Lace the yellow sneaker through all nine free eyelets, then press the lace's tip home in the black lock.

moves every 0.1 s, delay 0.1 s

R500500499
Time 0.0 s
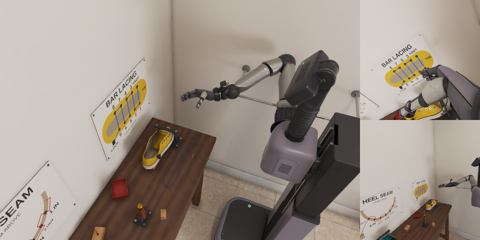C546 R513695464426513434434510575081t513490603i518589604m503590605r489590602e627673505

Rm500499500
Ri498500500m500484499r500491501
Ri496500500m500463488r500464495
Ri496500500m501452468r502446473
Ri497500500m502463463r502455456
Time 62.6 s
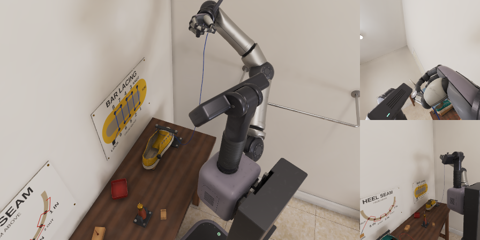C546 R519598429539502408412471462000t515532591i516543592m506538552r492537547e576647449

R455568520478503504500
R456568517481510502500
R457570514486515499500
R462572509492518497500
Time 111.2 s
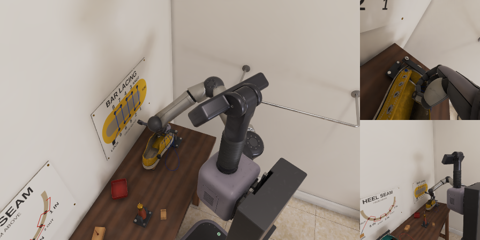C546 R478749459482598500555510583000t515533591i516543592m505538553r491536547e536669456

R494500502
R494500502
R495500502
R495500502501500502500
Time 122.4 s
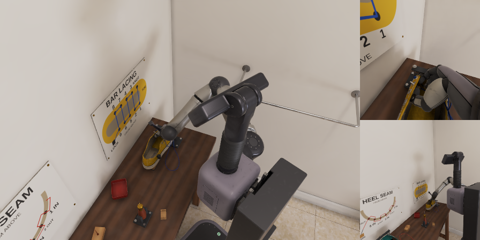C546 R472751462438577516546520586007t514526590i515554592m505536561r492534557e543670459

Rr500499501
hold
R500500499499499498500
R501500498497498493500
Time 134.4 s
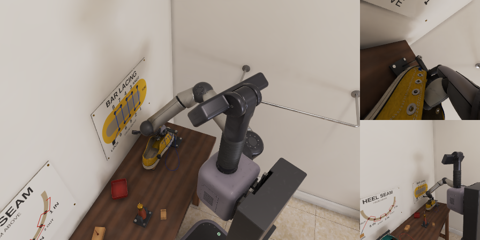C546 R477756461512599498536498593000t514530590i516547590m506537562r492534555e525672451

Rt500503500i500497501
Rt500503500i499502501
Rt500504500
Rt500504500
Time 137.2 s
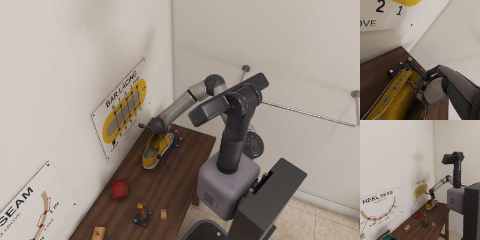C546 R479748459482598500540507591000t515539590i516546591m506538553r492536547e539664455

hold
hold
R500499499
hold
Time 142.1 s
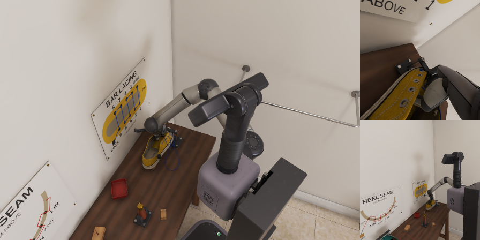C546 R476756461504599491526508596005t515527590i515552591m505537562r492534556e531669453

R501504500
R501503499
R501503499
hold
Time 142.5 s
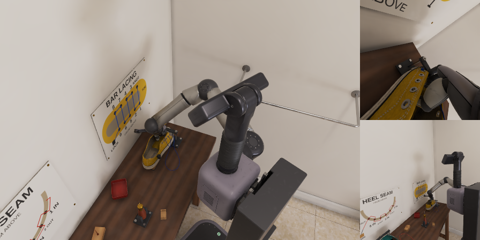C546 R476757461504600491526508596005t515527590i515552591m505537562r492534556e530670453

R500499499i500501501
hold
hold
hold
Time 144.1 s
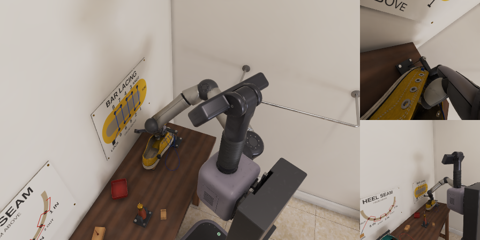C546 R476757461504599491526508596000t515533591i516543592m505537562r492534556e530670453

Rt500505499
Rt500506499
hold
Rt501506499
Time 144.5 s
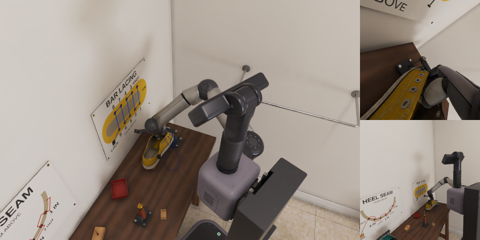C546 R476757461504600491526508596000t514535592i516543593m505537562r492534556e530670453

Rt502507495i502494495r500500499
Rt503515489i503486489m500500498r500500498
Rt505522482i504480481m500500497r500500497
Rt505523480i502479480
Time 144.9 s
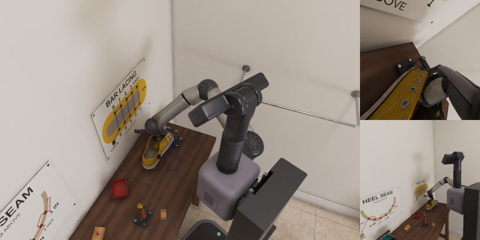C546 R476757461503600491526508596000t513537591i518542592m505537561r492534554e531670453

Ri504478479m500500497r500500498
Rm500500497r500500498
Rt509516488i503488490r500500498
Rt509514491i502492495m500500498r500500498
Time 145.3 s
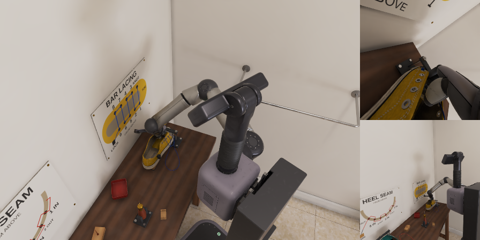C546 R476757461504599491526508596000t510546584i519527579m505537557r492534552e530670453

Ri500499505m500500498r500500498
Rt508511491m500500498r500500498
Ri500500502m500500498r500501498
Rt508511490i500499498m500500498r500501498
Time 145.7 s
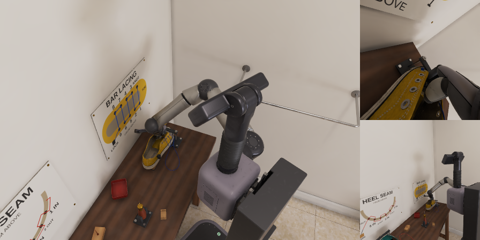C546 R476757461504599491526508596000t511550585i520523580m505538556r492534549e531670453

Rm500500498
Ri500499499m500500498r500501499
hold
Rr500501499
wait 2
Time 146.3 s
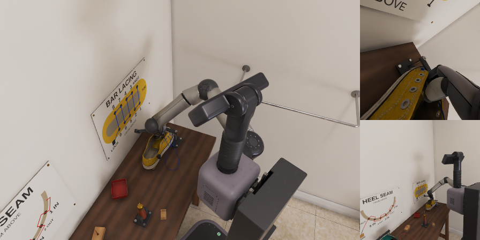C546 R476757461504599491526508596000t511551584i519523579m505538554r492536547e531670453

hold
hold
hold
hold
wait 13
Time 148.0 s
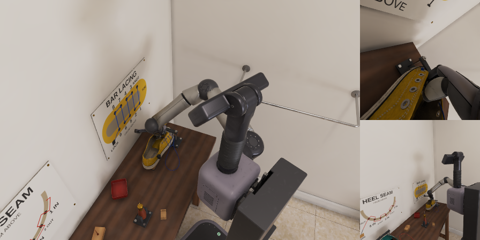C546 R476757461504599491526508596000t511551584i519524579m505538553r492536547e531670453

hold
hold
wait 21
R500497499t507507493i500502502r500500501
R501496498t505496500i498515509m500498503r500499504
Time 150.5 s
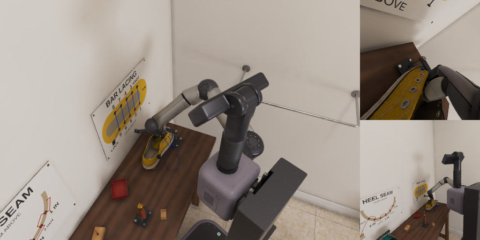C546 R476757461504599491526508596000t511551585i519524579m505538553r492536547e531670453

R501494498t504479505i496526512m500498507r500499506
R502494498t504474506i496528512m500499508r500498507
R502495499t504474506i497530512r500499506
R502495499i497522509r500499503
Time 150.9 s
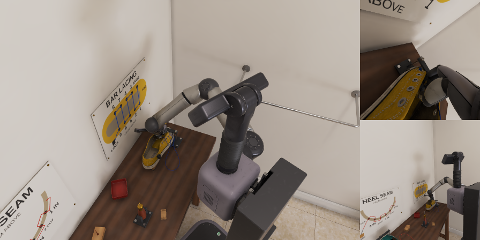C546 R476755461504600491526508596000t511530590i516546589m505536561r492534554e531669453

R502492497t503493500i498510503m500500501
R502487495500501500500t501498500i499501501m500500501
R504479493501503503500
R505472491501506507500i500499500
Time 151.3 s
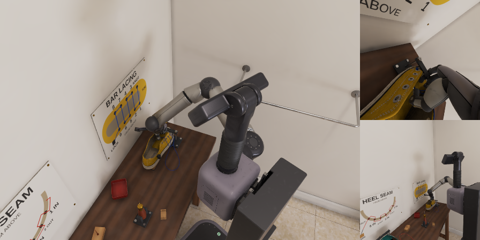C546 R477751460503600491527508596009t515524591i515555592m505537562r492534555e533666453

R506469490502510513500
R506469488502514518500
R507473486502515520500
R510477483503515519500
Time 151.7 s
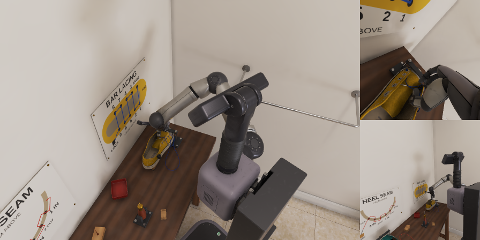C546 R479741456483598494538512592009t515524591i515555592m505537562r492534555e541660454

R515484480503514517500
R517488478504513515500
R515493481503510512500
R511495486502506508500
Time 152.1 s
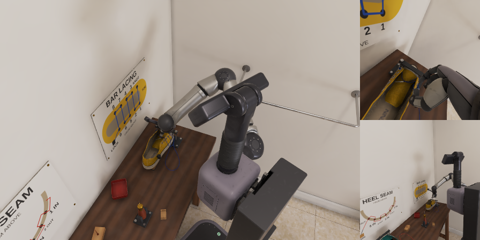C546 R483736450464593503550517585009t515524591i515555592m505537562r492534555e547656454

R505498492501503504500
R502499496
hold
hold
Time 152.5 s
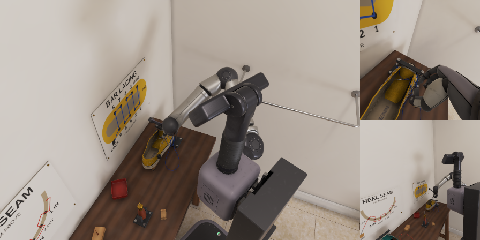C546 R485735448461592504551518584009t515524591i515555592m505537562r492534555e548656454

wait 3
R502506498503500505500
R504513496506501509500
R507521495509501514500
R507525495510501516500
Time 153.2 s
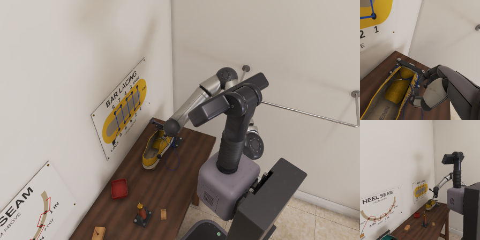C546 R485738448455589509550518585009t515524591i515555592m505537562r492534555e547657455

R503523496508500513500
R498518498505500508500
R495513499
R494509500t500504500i500495500
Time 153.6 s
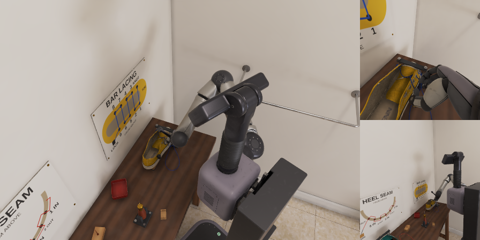C546 R486745447443580516548517586009t515524591i515555592m505537562r492534555e543661455

R496505500t500505500
R498502500i501495500
Ri501494500
Ri501494500
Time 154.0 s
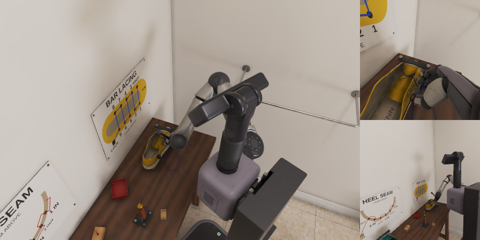C546 R485747447442580517548517586003t515528591i515550592m505537562r492534555e541662455

Rt500501500i501494500
Rt500503500i501495499
Rt500504500i501495499
Rt500504499i500495498
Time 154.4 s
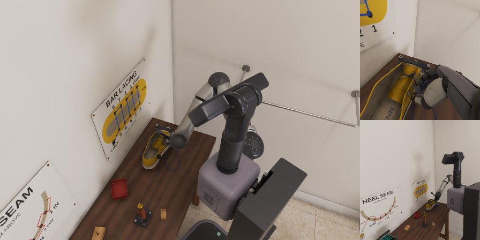C546 R485747447442580517548517586000t515530591i516543592m505537562r492534555e541662455

Rt500505500
Rt500505500
hold
Rt500501499i500499499
Rt501506495i502493495m500500499r500500499
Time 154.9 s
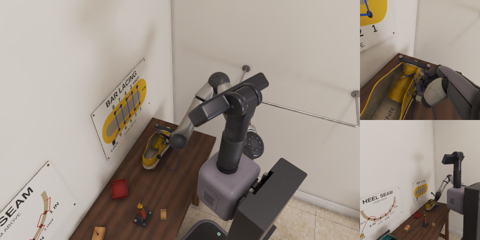C546 R485747447442580517548517586000t514533592i516542592m505537562r492534555e541662455

Rt502512492i503488491m500500497r500500498
Rt503516490i504486489r500500497
Ri503486489m500500497
Rt502515490m500500497r500500498
R500498499r500500498
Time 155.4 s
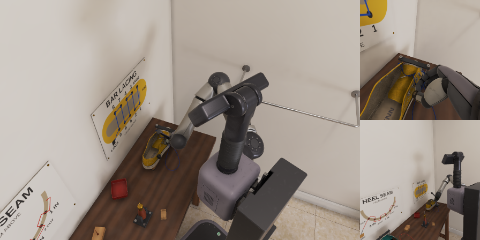C546 R485747447442580517548517586000t515534591i516541591m505537559r492534552e541662455

R502494499500500499500m500500497r500500498
R504488498499500497500r500500498
R505480500496499490500m500500497r500500498e515487499
R505475501493498484500r500501498
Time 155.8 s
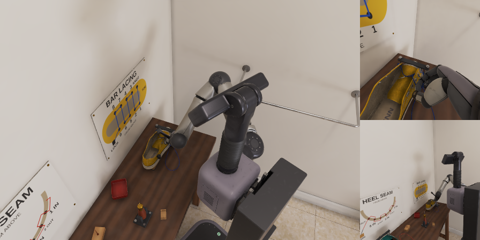C546 R485745447444582516549516586000t515534591i516541591m505537556r492534550e544660455

R504477501492498483500m500500498r500501498
R503483500493498486500m500501498
R502490499r500501499
Rr500501499
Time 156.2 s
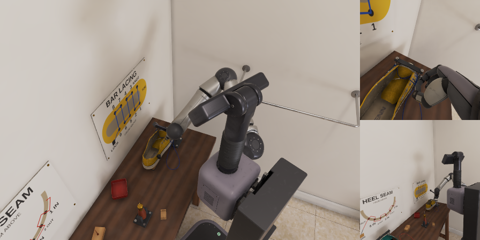C546 R487738448460591507550515586000t515534591i516541591m505537553r492535548e548656454

hold
Rr500501499
hold
hold
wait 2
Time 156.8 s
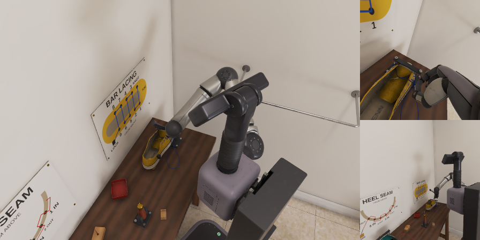C546 R488738448461592506550515586000t515534591i516541591m505538553r492536547e548656454

hold
R500492499
R500483499
R500472500499500498500
R501464501498500496500
R503460503496500494500
